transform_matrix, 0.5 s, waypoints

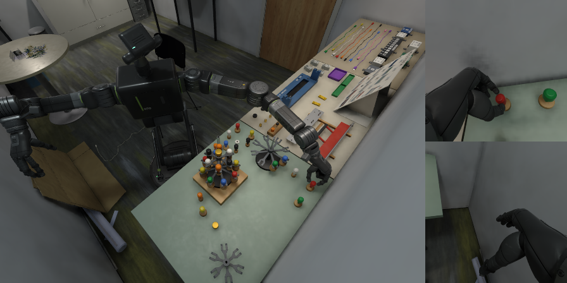R 399 -398 280, 3 20 -98, 99 -15 0, 96, tips 15 -12 123, 21 106 124, 4 106 125, -13 107 122, -28 104 102. L 623 650 64, 24 -18 -95, -61 -79 0, 13, tips 15 -27 125, 15 -66 126, 6 -44 74, -10 -40 66, -22 -39 60. Base. Camera 939 182 913, -60 7 -80, 20 98 -6
right matrix: 0.147 0.989 0.029 0.399 0.969 -0.150 0.196 -0.398 0.198 -0.001 -0.980 0.280; gripper: 0.096; thumb: 0.015 -0.012 0.123; index: 0.021 0.106 0.124; middle: 0.004 0.106 0.125; ring: -0.013 0.107 0.122; little: -0.028 0.104 0.102
left matrix: 0.757 -0.610 0.235 0.623 -0.581 -0.793 -0.185 0.650 0.299 0.003 -0.954 0.064; gripper: 0.013; thumb: 0.015 -0.027 0.125; index: 0.015 -0.066 0.126; middle: 0.006 -0.044 0.074; ring: -0.010 -0.040 0.066; little: -0.022 -0.039 0.060
base: 0.000 0.000 0.000

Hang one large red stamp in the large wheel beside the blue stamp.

right matrix: 0.147 0.989 0.030 0.399 0.969 -0.150 0.197 -0.398 0.199 0.000 -0.980 0.280
left matrix: 0.757 -0.609 0.236 0.625 -0.581 -0.793 -0.184 0.649 0.299 0.002 -0.954 0.057; gripper: 0.000; thumb: 0.016 -0.039 0.122; index: 0.017 -0.053 0.122; middle: 0.006 -0.044 0.071; ring: -0.010 -0.040 0.063; little: -0.021 -0.039 0.058
